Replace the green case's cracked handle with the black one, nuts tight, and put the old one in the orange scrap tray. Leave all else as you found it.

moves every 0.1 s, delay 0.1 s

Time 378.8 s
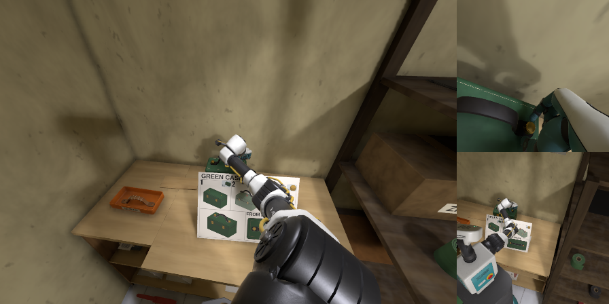C537 R514651433501600500529500596016t515525624i516568625m506544567r490541560l478540554e532602332 E446537

R500497498501452501500m500500502r500500505
R500496499501457501500m500500502
R500496499500462500500i500499500m500500502l500500502
R500497499500466500500r500500502
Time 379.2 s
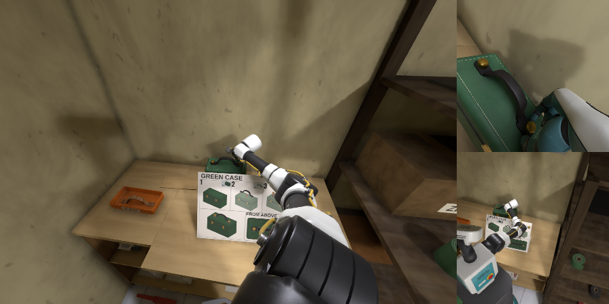C537 R513651432501600500467500594015t515526624i515568625m506544571r490540565l479539558e548595333 E446537

R500497499500468501500m500500502
R500497499500475501500m500500502
hold
Rm500500502
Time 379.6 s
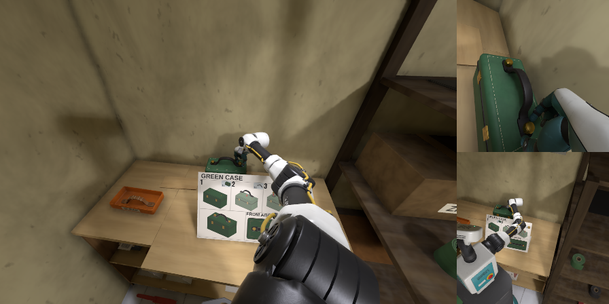C537 R514651433500600500434500575015t515526624i515568625m507543573r490540566l478539559e546590337 E446537

hold
hold
Rt500506500i500493500
R499498497t500501500i500498500
Rt500506499i501493499m500500498r500500499l501500499
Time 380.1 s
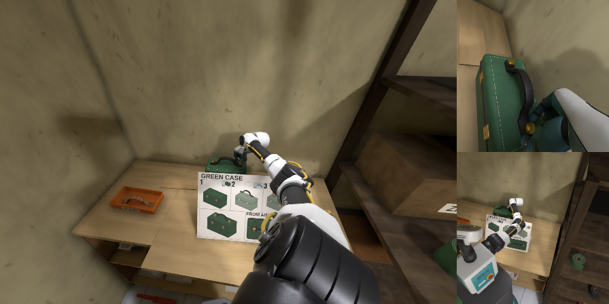C537 R514651433500600500433500575011t515528624i515565626m507543574r490540566l478539559e545589337 E446537

Rt500504500i501495500m499500500r500499500l501500500
R500498498500501500500t500503500i500496500
R500498498500503500500t500498500i499500500m500500501r500500501
R501498497500513500500t500504499i500495498m500500499r500501499
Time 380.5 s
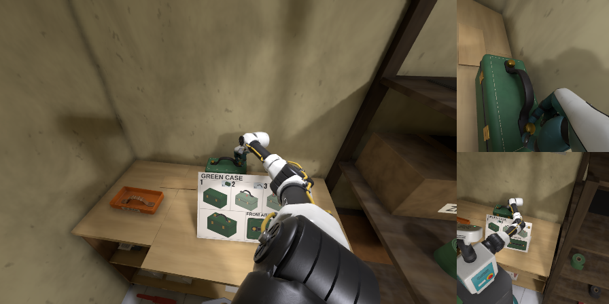C537 R513651433500600500434500575007t515531624i516562626m506543574r490540566l479539559e545590337 E446537

R501498497500524499500t501510497i502490496m500500497r500500497l500500498
R500498498501531500500t501513496i502487495r500500497
R500498498501534500500t501511497m500500497r500500497l501500497
R500497498501538500500t501511497i502486496m500500497r500500497l501501497
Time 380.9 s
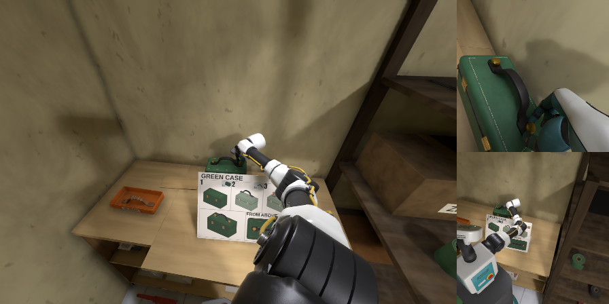C537 R514651433500600500460500592005t515532624i516561625m506543572r490540564l479539557e548592334 E446537

R500497498500542500500m500500497r500500497
R500497498500547500500m500500497r500500497l500500498
R500498498500554500500m500500497r500500497l500500498
R500498498500553500500
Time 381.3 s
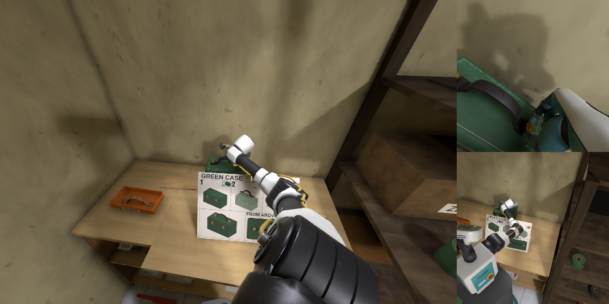C537 R514651433500600500517500599005t515532624i516561625m506544568r490540560l479539554e542599332 E446537

R500498498500545499500m500500497r500501497l500501498
R500498498500536499500
R501497498500532499500t501512496m500500497l500501498
R500497497500523500500
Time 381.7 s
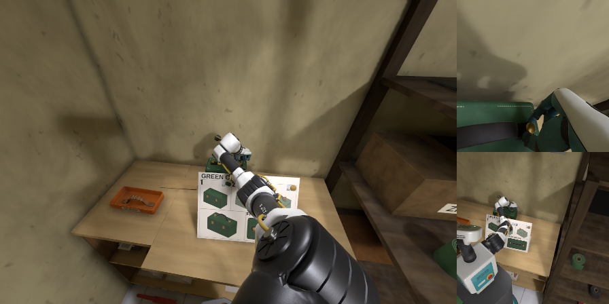C537 R514651433500600500568500573005t515532624i516560625m506544565r491541557l479540552e521599335 E446537

R500497497500512499500t502513496i502488496m500501498r499501499l500501499
hold
hold
Rr500502499
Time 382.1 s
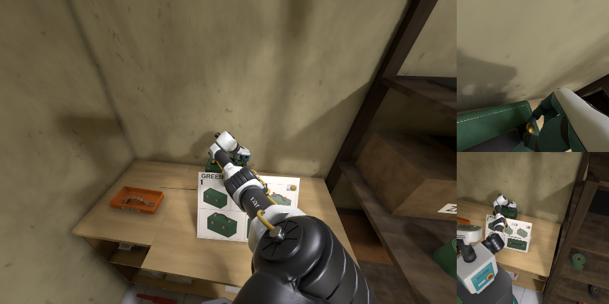C537 R514651433501600500579499561006t515532624i516560625m506545563r490542556l478541551e510594337 E446537

Rt502508498i501492497r500501500
Rt500502500i500498500r500499500
R500497497500496501500t500498500i500501500r500499500
R501498497500485501500t500496500i500503500
R501498497500474500500t500496500i500503500
R501498497500468500500
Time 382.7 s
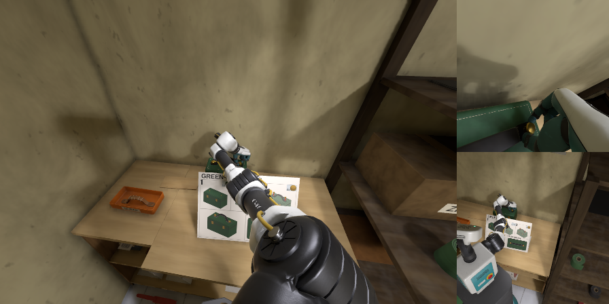C537 R514651433500600500575500566009t515530624i516563626m506545563r490542556l478541551e514596336 E446537

R500497498500461500500i499503500m500500502r500499502l500499501
R500497498500451500500m500499506r500499504l501497503
R500497498500446500500l500498505
R500497497500449501500i499501500m500500503r500499506
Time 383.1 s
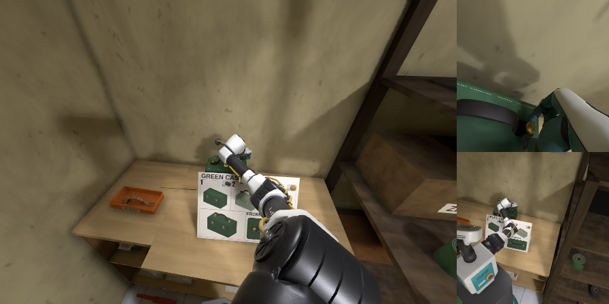C537 R514651433501600500532500595013t514527624i516566626m506544565r490541558l478540552e534601332 E446537

R500497498500454501500t501499500m500498504l500500502
R500497499500459501500m500498504r500500504l500501503
R500497500500463501500m500499504r500500502
R500498499500467501500r500500502
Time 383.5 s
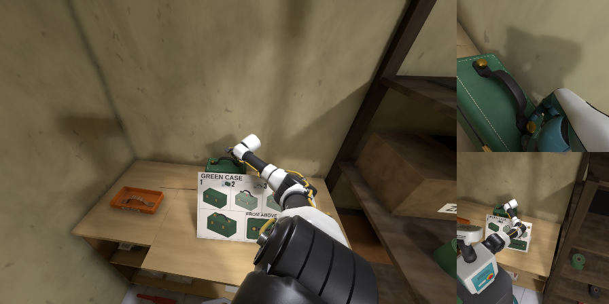C537 R513651432502600500469501595013t515527624i515567626m506542571r490540564l478539556e548594333 E446537

R500497499500469501500r500500502l501500501
R500497498500478501500m500501502
hold
Rl500499501
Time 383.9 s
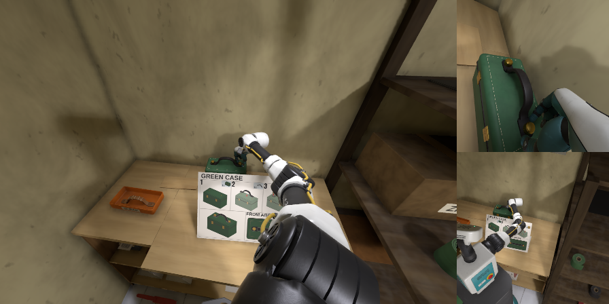C537 R513651433500600500435500576014t515526624i515567626m506542572r490540566l479540559e545590337 E446537

Rm500501501
hold
Rt500510501i501494500
hold
Rt500505500i501494500
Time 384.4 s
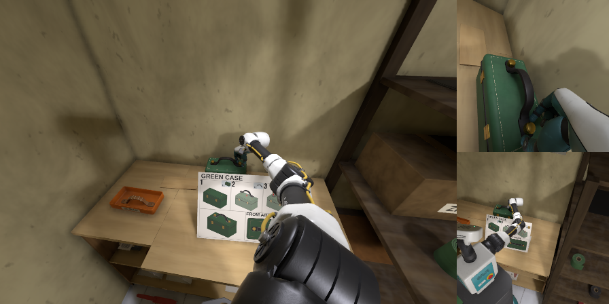C537 R514651433500600500433500574013t515528624i515566626m507543574r490540566l478539559e545589337 E446537

R499497498501501500500t500502499
Rt500507497i500493498m500500499r500500499
Rt501513496i501488496m500500497r500500497l501501498
R500498498500506500500t501517495i502485495
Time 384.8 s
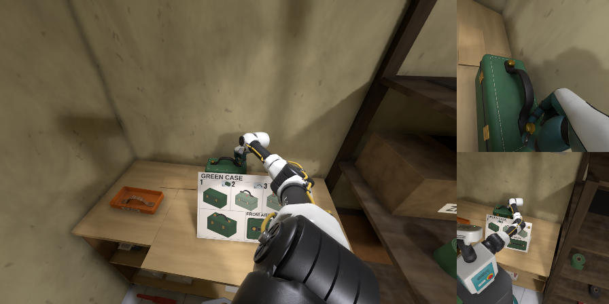C537 R513651433500600501434500575006t515532625i516562626m507544574r490540566l478539559e545590337 E446537

R500498498500517499500m500500497r500500497l501501497
R500497498500527500500t502517495m500500497r500500497
R500497498500532500500i502487495m500500497r500500497l500500498
R500497498500535500500t502516495m500500497r500500497l500500498
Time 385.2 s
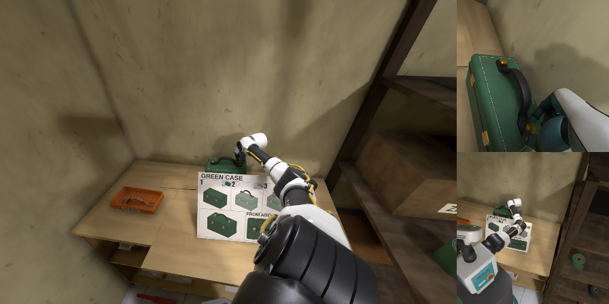C537 R514651433501600500449500586005t515533625i515561626m507544571r490540563l479540557e548592335 E446537

R500498498500539500500
R500497498501543500500m500500497r500500497l500501498
R500497499501549500500
R500497499501555500500i502485495m500500497r500501498l500501498
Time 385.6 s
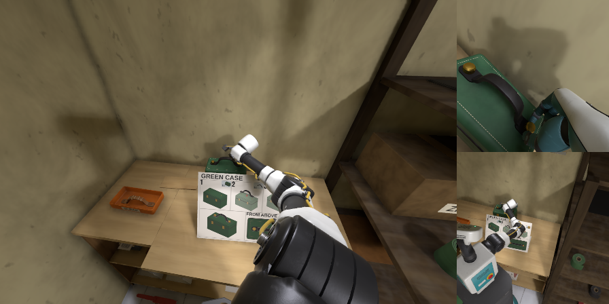C537 R514651432500600500497500600005t515534625i515562625m507544567r490540560l479540554e545598332 E446537

R500497499500551499500
R500497499500541499500m500500497r500501498l500501498
R501497499500533499500
R501497498501530499500
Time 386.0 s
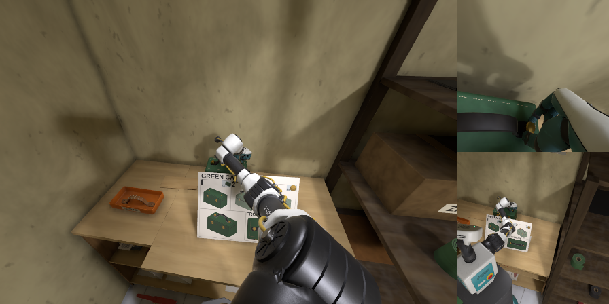C537 R514651433500600500559500581005t515533625i515561625m507544564r490541557l478541552e524600334 E446537

R501497498500520499500i502487496m500501499r499502499
R500497498500509499500
R501497498500502500500
hold
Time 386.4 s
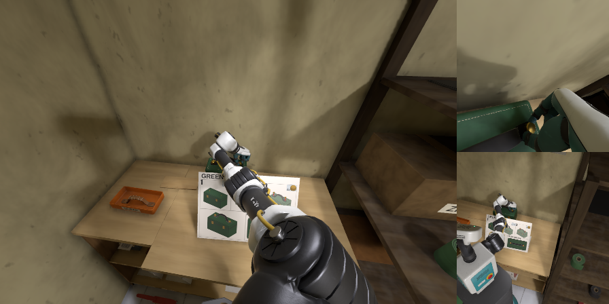C537 R514651433500600500579500561005t514533625i515561625m507545562r490542556l478542551e510593338 E446537

hold
Rt501509498i501492498
R501497497501498500500t500501500i500499500
R501497498500488500500t500498500i500502500
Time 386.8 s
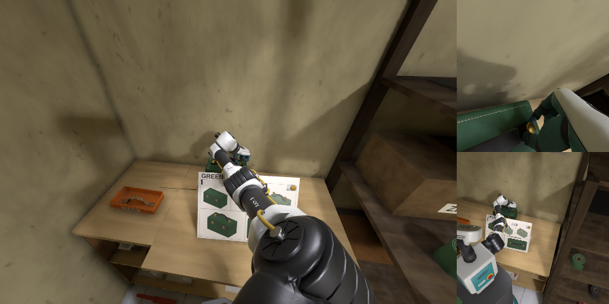C537 R514651433500600500579500561006t514533625i515561625m507545562r490543556l478542551e510593338 E446537

R501498497500477500500t500496500i500504500
R501498497500470500500t500494499i500506499m500500502r500499502l500499501
R501498497500466500500t501494499i500504500m500499505r500499504l501498503
R500497498500456500500t501497500m500498508l501498506
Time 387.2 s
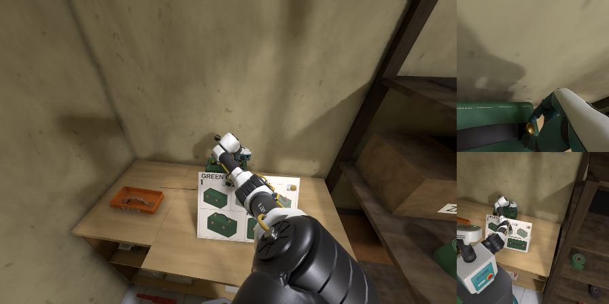C537 R514651433501600500562499578012t514529625i515565625m507545563r490542556l478542551e522600334 E446537

R499498498500447500500m499498508r500499506l500500504
R499498497500446501500t500501500m499499504l500499502
R499497497500451501500m500500502r500500503l500500502
R499497498500457501500m500500502r500500502
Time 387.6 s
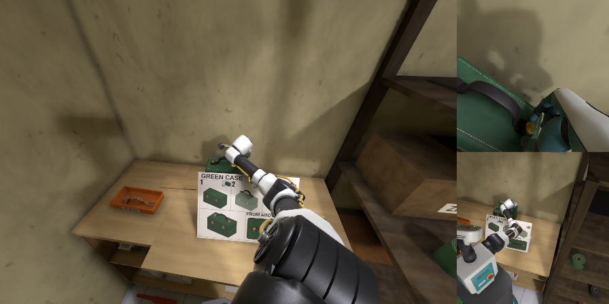C537 R514651433501600500504500600015t515525625i515567626m506543571r490541563l478540556e542599332 E446537

R500497498500462501500r500500502
R500498499499466501500l500500501
R500498499500467500500m500501501r500500502
R499498498500474500500m500501501l501500501
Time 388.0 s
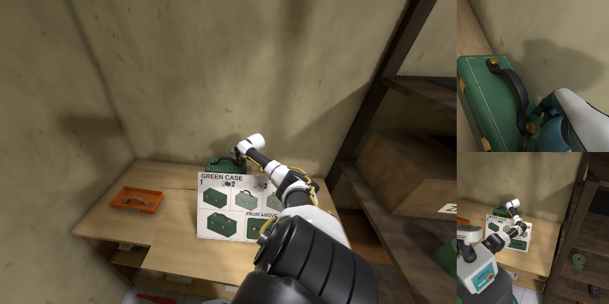C537 R514651433501600500453500588014t515526624i515567626m506542573r490541565l478540558e548592334 E446537

R499497497500486500500m500501501
R500497497500495500500
Rl500499501
hold
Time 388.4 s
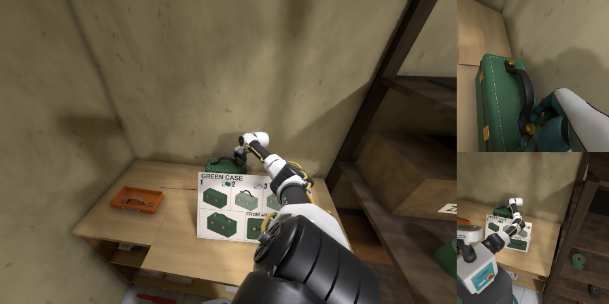C537 R513651432501600500433500575014t515526624i515567626m506543574r490541566l479540559e545590337 E446537

Rt500505500i500495500
Rt500510500
R500498498500501500500t500507500i500494500
Ri500494500
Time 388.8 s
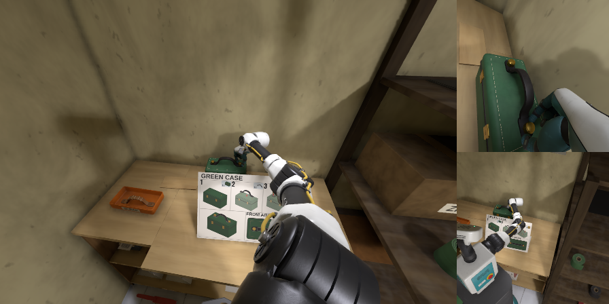C537 R514651433501600500433500575009t515530624i516564626m506543574r490541566l478539560e545590337 E446537

Rt500502499i500496499
Rt501508497i501492497m500500499r500500498l501500498
R500498498500503500500t501513496i502487495m500500497r500500497
R500498498500513500500t501515495i502486495l501500497
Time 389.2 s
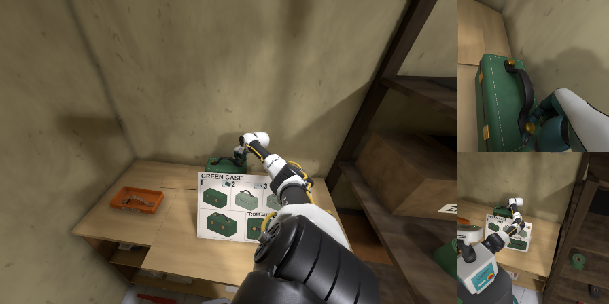C537 R514651433501600500434500575005t515532624i515562625m506544574r490541565l479539559e545590337 E446537

R500497498500524500500m500500497r500500497l501500497
R500497498501530500500m500500497r500500497
R499497498501533500500t502514496m500500497r500500497l501500497
R499497498501537500500m500500497r500500497
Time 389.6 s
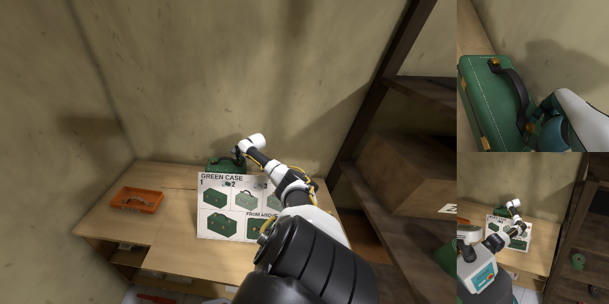C537 R514651433501600500460500592005t515533624i515561625m507544570r490540562l479539556e548592334 E446537

R500497498500541500500
R500497499500546500500m500500497r500501497l500501498
R500497499501553500500
R500497499501553500500
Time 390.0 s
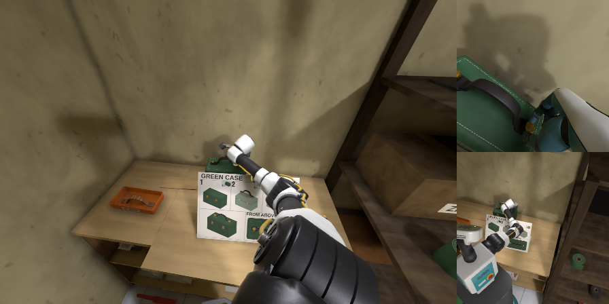C537 R514651433500600500515500599005t515533624i515561625m507544567r490541559l479540553e542599332 E446537

R500497499501546499500m500500497r499501498l500501499
R500497499500537499500
R501497499500532499500
R501497498500525500500i502488496m500501499r500501499l500501499
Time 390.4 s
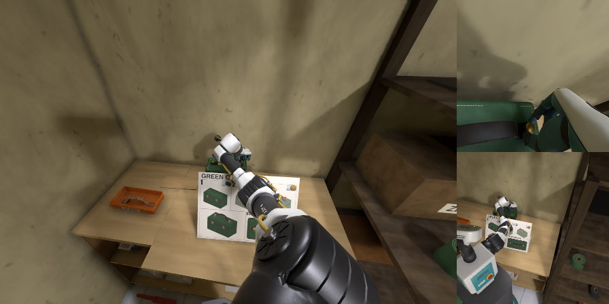C537 R514651433500600500568500574005t514532624i516561625m507544563r490542557l479541552e521600335 E446537

R500497498500514500500
hold
hold
hold
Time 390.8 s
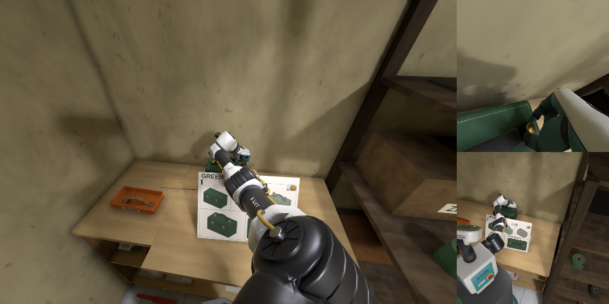C537 R514651433500600500580500561006t513532624i516561625m507545563r490542556l478542551e510593338 E446537

Rt502508498i501493498
R501497498500498500500t500501500i500499500
R501497498500488500500t500498500i500502500
R501497498500477500500t500496500i500504500
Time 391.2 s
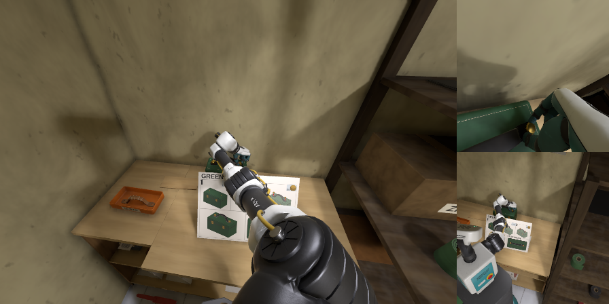C537 R514651433500600500578500562007t513531625i515562625m507545563r490542556l478542551e510594338 E446537

R501498497500470500500t501496500i500504500
R501498497500466500500t500497500
R500498497500456500500t501498500m500500502r500498502l500499501
R500498497500447500500i500501500m500498507r500498506l501498505
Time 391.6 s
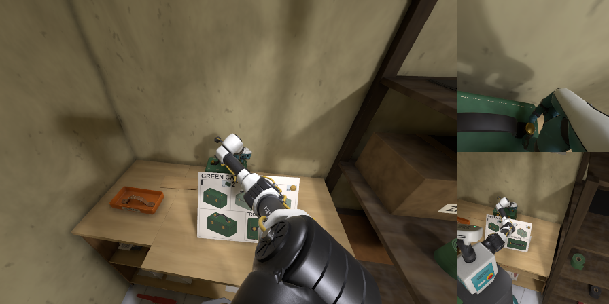C537 R514651433501600500547500588013t513527625i515566625m507545563r490542556l478542551e526601334 E446537

R500497497500447500500t501499500m500499508l500499504
R500497498500452501500i500501500m499499507l500499503
R499497499500457501500m499500505r500500502l500500502
R500498499500461501500m500500502r500500502
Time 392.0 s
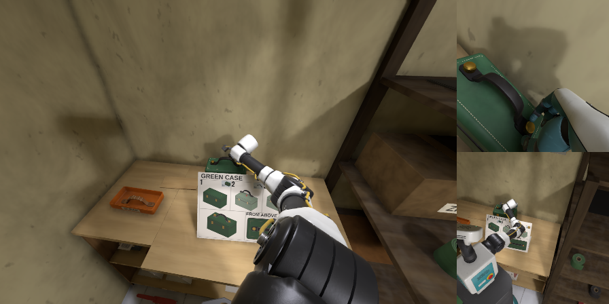C537 R513651433501600500482500598014t514526624i516567625m506543571r490540562l478540555e545597332 E446537

R500498499500465501500m500500502r500500502l500500502
R501498498500467501500r500500502
R499497498500474501500r500500502l500500502
R499497498500486500500r500500502
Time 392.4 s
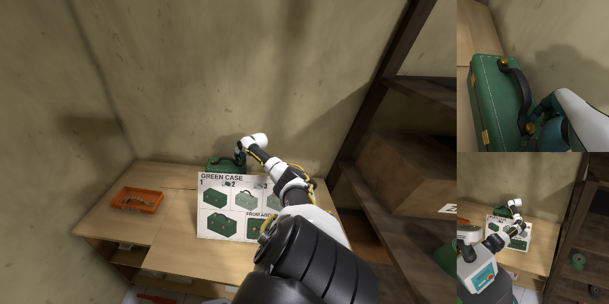C537 R514651433500600500439500579014t514526624i516567625m506543573r490540564l478540557e547591336 E446537

R499497498500495500500
Rl501500501
hold
Rt501506500i500495500l501499501
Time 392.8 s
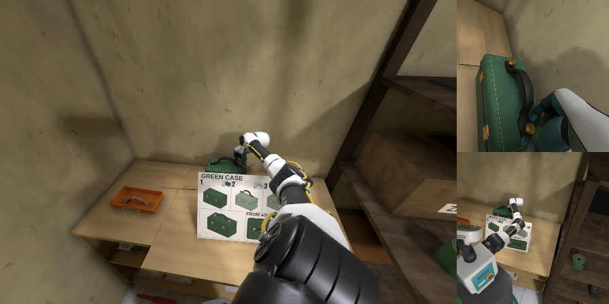C537 R514651433500600500433500574014t514526624i516567625m506543573r490540566l478540559e544589337 E446537

R500498497
R500498497500501500500i500495500
Rt500505500i500494500
Rt500499500i500496500
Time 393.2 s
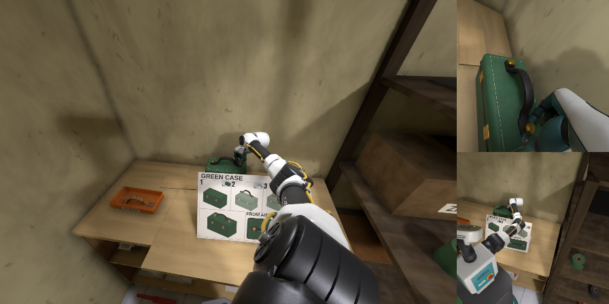C537 R514651433500600500433500575007t515531625i516563626m506543574r490540566l479539560e545589337 E446537

Rt500505498i500494498
R500498497500503500500t501511496i502490496m500500498r500500497l500500498
R500498497500513500500t501516495i502486495m500500497
R501497497500524499500r500500497l501500497
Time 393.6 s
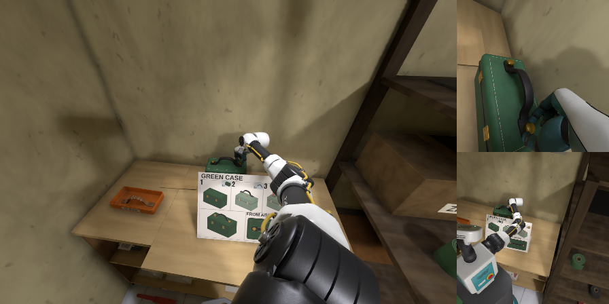C537 R514651433500600500436500577005t515532624i516561625m506543573r490540565l479539559e545590337 E446537

R500497498501530500500t502514496m500500497r500500497l501501497
R500497498501533500500m500500497r500500497
R500497498501537500500m500500497r500500497l500500498
R500497498500541500500m500500497r500500497l500500498
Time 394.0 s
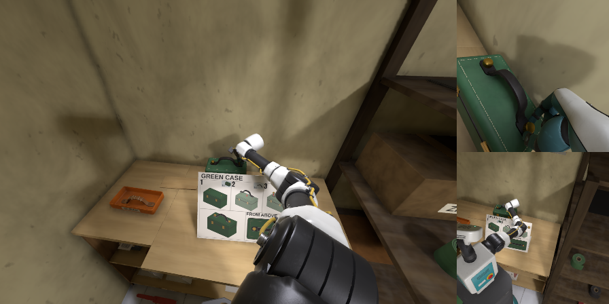C537 R514651433500600500471500596005t515533624i515561626m506543569r490540561l479540555e549594333 E446537

R500497499500546500500
R500497499500554500500m500500497r500501497l500501498
R500497499501554500500
R500497499501546499500m500500497l500501498
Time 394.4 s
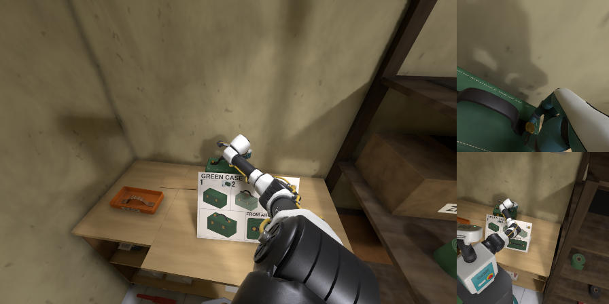C537 R514651433499600500534500594005t516533624i515561625m506544566r490540558l479540553e537601332 E446537

R500497499500536499500
R501497498500532499500m500501498r499501499l500501499
R501497498500525499500
hold
